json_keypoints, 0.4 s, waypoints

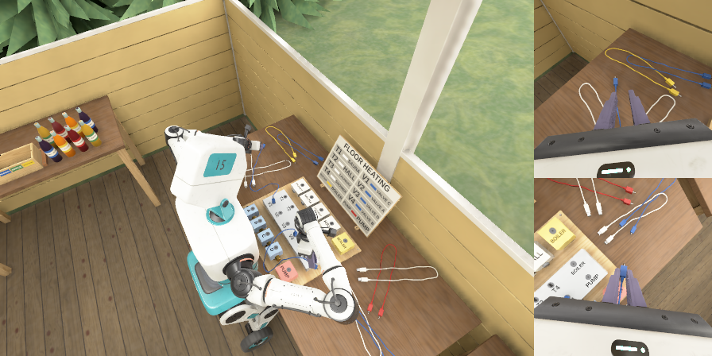R 313 -234 202, -3 -26 -96, -77 -61 19, 15. L 437 508 112, 53 39 -75, 69 -72 11, 27. Base. Camera 28 -599 1383, 22 56 -80, 88 -46 -8
{"right": {"points": [316.1, -203.0, 317.7, 325.9, -223.6, 198.6, 299.3, -245.0, 205.2]}, "left": {"points": [373.1, 461.9, 202.3, 452.7, 491.5, 114.4, 420.6, 525.1, 109.1]}, "base": [0.0, 0.0, 0.000]}

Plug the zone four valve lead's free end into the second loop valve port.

{"right": {"points": [318.7, -73.3, 315.0, 290.0, -65.8, 198.3, 277.2, -80.7, 202.2]}, "left": {"points": [357.1, 474.1, 166.3, 444.0, 512.6, 89.3, 415.0, 549.3, 89.2]}, "base": [0.1, 0.0, 0.000]}
